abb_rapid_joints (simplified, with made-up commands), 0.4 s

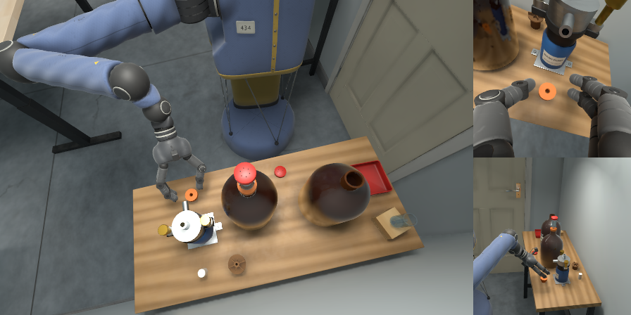R joints 93 68 -84 140 -72 -32 -138, 684 -294 87, 69 12 -71, 34 -92 18, 62, tips 0 -43 176, 15 42 178, -15 42 178. Torso joints 464. Base. Camera 873 -78 753, -39 -6 -92, 5 99 -9
MoveAbsJ [92.9,68.2,-84.1,140.0,-72.2,-31.8,-138.2], v10, fine, tool0;
g_MoveTo 62.3;
Set_thumb [0.0,-43.2,176.4];
Set_index [15.2,41.6,177.7];
Set_middle [-15.2,41.6,177.7];
Set_torso [463.8];
Set_base [0.0,0.0,0.0];

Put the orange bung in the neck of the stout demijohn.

MoveAbsJ [88.3,68.4,-85.3,139.2,-68.0,-36.3,-141.7], v100, fine, tool0;
g_MoveTo 52.0;
Set_thumb [0.0,-38.6,176.4];
Set_index [15.2,37.6,177.7];
Set_middle [-15.2,37.6,177.7];
